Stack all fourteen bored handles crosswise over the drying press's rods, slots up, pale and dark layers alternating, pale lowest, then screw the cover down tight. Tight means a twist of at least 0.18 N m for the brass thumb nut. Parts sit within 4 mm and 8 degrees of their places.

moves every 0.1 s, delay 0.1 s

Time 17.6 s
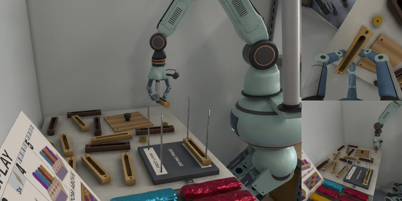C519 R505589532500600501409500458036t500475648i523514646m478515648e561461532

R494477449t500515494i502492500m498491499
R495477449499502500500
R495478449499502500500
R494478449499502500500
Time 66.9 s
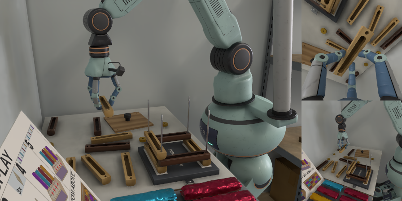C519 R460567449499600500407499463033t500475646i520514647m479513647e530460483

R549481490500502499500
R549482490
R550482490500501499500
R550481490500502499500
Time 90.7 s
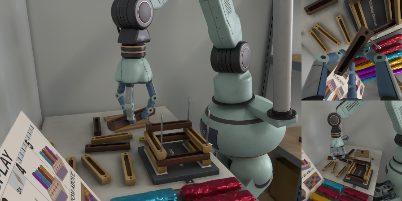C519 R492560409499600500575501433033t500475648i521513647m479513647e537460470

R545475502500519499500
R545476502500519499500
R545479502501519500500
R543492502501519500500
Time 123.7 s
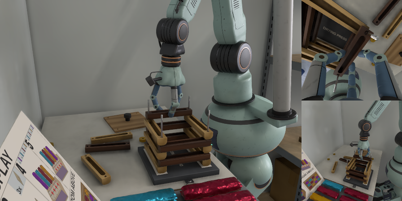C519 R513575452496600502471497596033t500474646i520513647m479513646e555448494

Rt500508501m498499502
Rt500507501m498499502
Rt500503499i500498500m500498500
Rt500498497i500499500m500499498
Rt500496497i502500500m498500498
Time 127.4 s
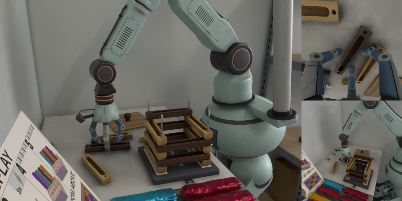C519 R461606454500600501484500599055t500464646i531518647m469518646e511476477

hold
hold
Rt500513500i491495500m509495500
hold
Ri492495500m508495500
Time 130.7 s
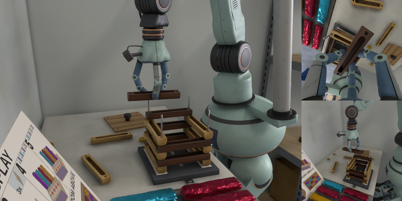C519 R504554432499600501475499597033t500474647i520512645m480512646e552449490

R543503477
R533503482500499499500
R522502488500499499500
R511501493
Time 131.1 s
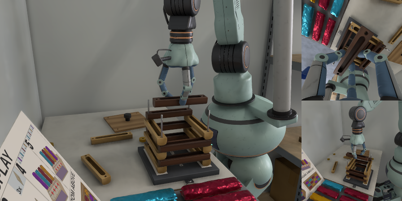C519 R520555424499600501473499596033t500474647i520512645m480512646e555449490

hold
hold
hold
R500502496499499499500
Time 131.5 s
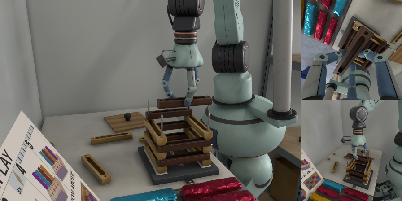C519 R522555423500600500472500596033t500474647i520512645m480512646e556449490

R501504491
R501504490499500499500
R501503492499500499500
R501503496
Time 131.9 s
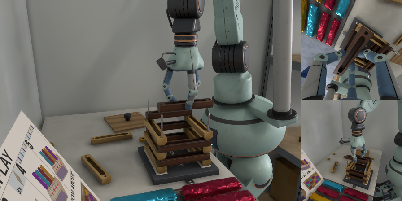C519 R523557419502600499472501596033t500474647i520512645m480512646e554449488

R500504499499500500500
R500504501
R500505501
R500507500
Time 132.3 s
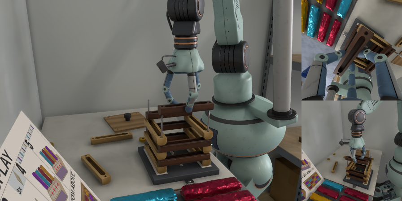C519 R523558419502600498472502596033t500474647i520512645m480512646e554450487

R500509500
R500514500
R500521500
R500527500
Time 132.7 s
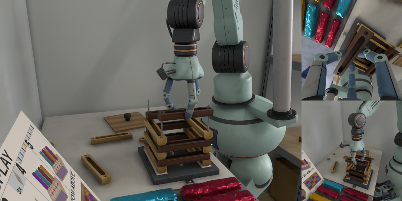C519 R523564419502600498471502596033t500474647i520512645m480512646e553450484

R500528500
R500522501
R500513501
R500505500
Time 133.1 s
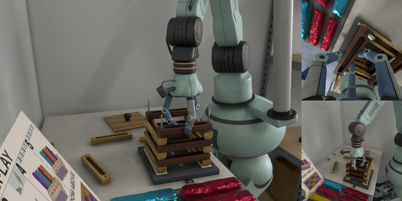C519 R523574419502600498471502596033t500474647i520512645m480512646e549453479

R500501500
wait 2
Rt500502500i501500501m499500500
Rt500501500i499500500m501500500
Rt500498500i502501500m498501500
R500498500t500496500i504501500m496501500
R500487500500498500500t500491499i510504500m490504500
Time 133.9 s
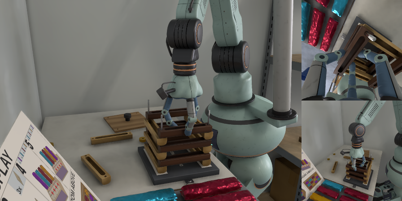C519 R523575419502600498471502596035t500472647i520514646m479514646e549453478

R498473499500494500500t500491499i511504501m490504500
R487464500500484500500t500495499i507503501m493503500
R473462500500475501500t500499500
R458473500500470501500
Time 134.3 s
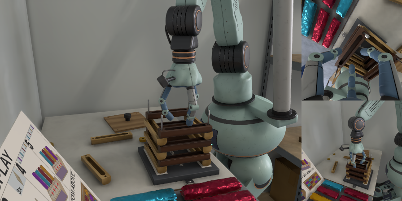C519 R521565419502600498461502592054t500463647i530517646m470517646e551451483

R449487499500470500500
R444496499500469500500
R444500500500469501500
R445502500500470501500
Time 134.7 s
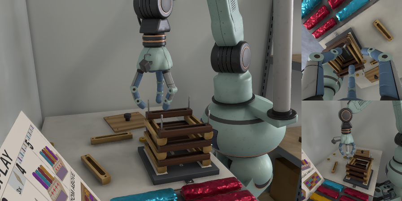C519 R500557418502600499424502565055t500464647i531518647m469517646e546453480

R445502500500470501500
R444506500500469501500
R447511500500469501500
R451521499499469501500
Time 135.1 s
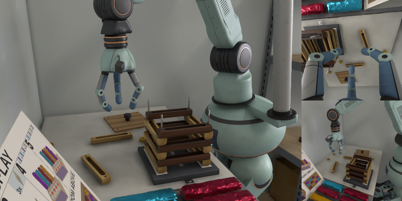C519 R476558418502600500403502525055t500464647i531518647m469517646e533461473

R458532499499469501500
R472543500500470502500
R484551500500470502500
R494554500500470501500
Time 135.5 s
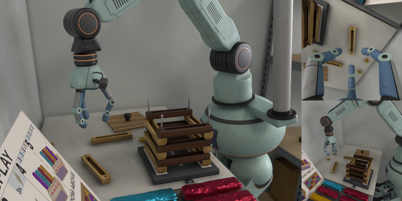C519 R459568418502600500401502485055t500464647i531518647m469517646e520473467

R499553500500471501500
R501542500499480501500
R501528500499489500500
R501513501
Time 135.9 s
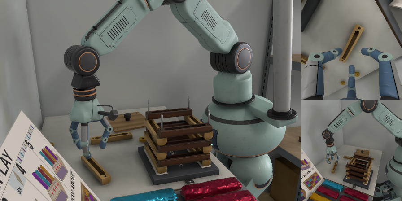C519 R456592418500600500417500444055t500464647i531518647m469517646e513482462

hold
R500500500500500501500
hold
hold
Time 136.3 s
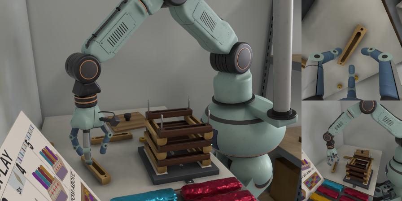C519 R456596418500600500420500441055t500464647i531518647m469517646e512483462

R500508500
R501516500
R501520500
R500519500
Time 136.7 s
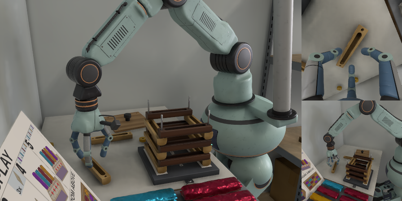C519 R456598418500600500420500441055t500464647i531518647m469517646e511485461

R500515500
R500511500
hold
hold
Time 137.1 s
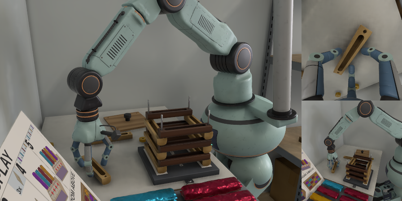C519 R456606418500600500420500441055t500464647i531518647m469517646e509488460

hold
Rt500513500i491495500m509495500
hold
hold
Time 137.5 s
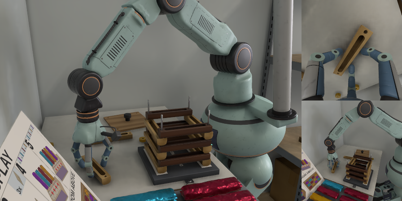C519 R456606418500600500420500441046t500470647i527516647m472516646e509488460

Rt500507499i495497500m506497500
Rt500510498i494495499m507495500
Rt500512497i493493499m508493499
Rt500514496i492491498m508491498
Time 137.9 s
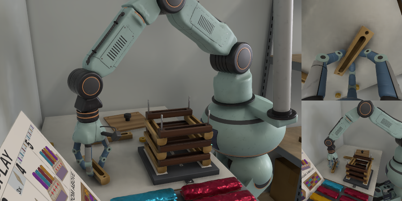C519 R456606418500600500420500441036t500475648i522515647m478515648e509488460

Rt500515494i493489496m507489496
Rt500517492i494487495m506487495
Rt500518490i497487495m502487495
hold
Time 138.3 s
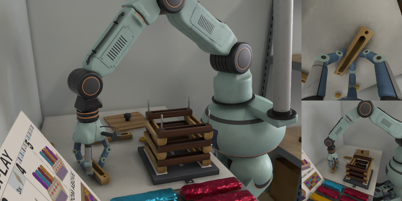C519 R456606418500600500420500441032t500475648i520514647m480514647e509488460

hold
R500487500
R501473500
R510463502500503500500
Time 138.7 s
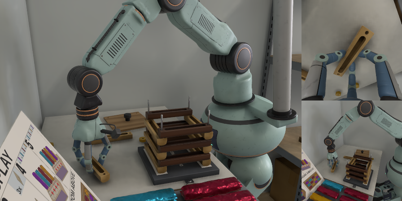C519 R456603418500600500420500441033t500475647i520513646m480513646e510487460

R521459505500507500500
R530459507500509499500
R535461507501509499500
R537464508501509499500
